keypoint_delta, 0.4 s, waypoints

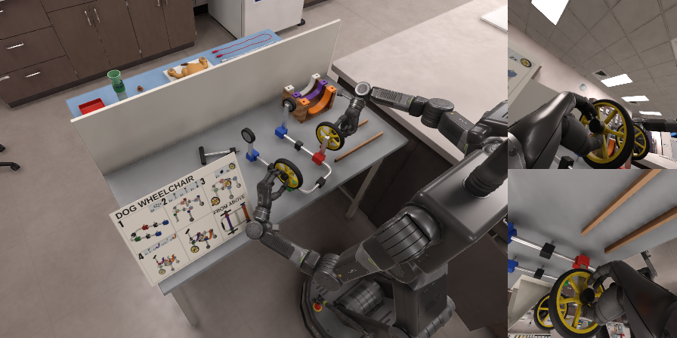R 382 1020 948, -70 0 -72, 21 96 -20, 36, tips 15 21 124, 24 72 125, 6 72 125, -10 40 65, -22 39 57. L 145 1018 705, 70 0 71, 45 77 -45, 36, tips 15 -21 124, 24 -72 125, 7 -72 125, -10 -41 64, -21 -39 59. Base. Camera 1179, 3 81 59, 100 -3 0

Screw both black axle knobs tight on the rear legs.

R502499499524505477476495525t500500500i500500500m500500500r500500500l500500502 L501499498517460485481537518t500500500i500501500m500501500r500501501l500500501 B500500500
